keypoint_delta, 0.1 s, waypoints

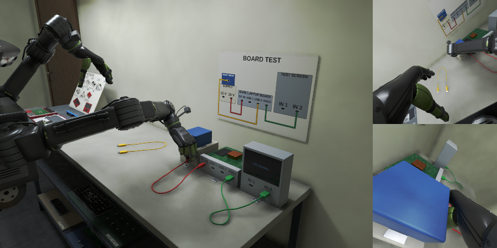R 12 472 993, 11 99 5, 64 -3 -77, 5, tips 13 37 123, 22 57 125, 6 57 126, -10 41 58, -20 38 54. L -345 162 1005, 0 100 0, -75 0 -67, 96, tips 15 12 123, 21 -106 124, 4 -106 125, -13 -107 122, -28 -104 102. Base. Camera 521, 0 31 95, 100 0 0

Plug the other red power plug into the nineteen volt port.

R498502495504500500498501508t509542474i497477489m499477487r500500499l501500500 L502502502499499499499500499 B500500501
